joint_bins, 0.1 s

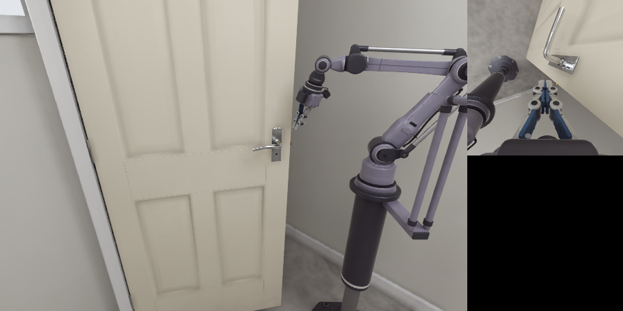R joints 17 -32 86 -7 72 -48, 275 -112 1103, 26 -20 -94, 50 -81 31, 0. Camera 467 841 1382, 6 -92 -39, -100 -5 -3

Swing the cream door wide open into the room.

154 130 124 144 132 101 1
